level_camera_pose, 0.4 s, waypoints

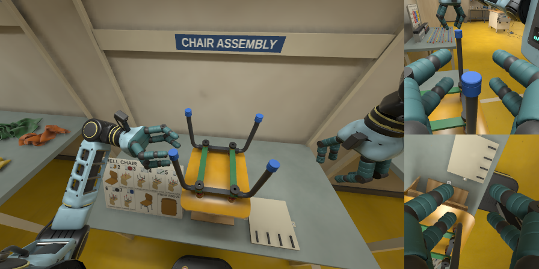R 337 291 186, 7 100 2, 22 0 -98, 37, tips 19 -27 131, 19 27 131, -19 26 131, -19 -27 131. L -84 269 224, 95 0 -30, -30 1 -95, 43, tips 18 30 131, 19 -29 131, -19 -30 131, -19 30 131. Base. Camera 1502, 0 70 72, 100 0 0
R584573297507600502522500402037t500500500i500500500m500500500r500500500 L479567306595500470470501405043t500500500i500500500m500500500r500500500 B500500500

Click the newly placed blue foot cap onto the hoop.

L457566313595500470470501405043
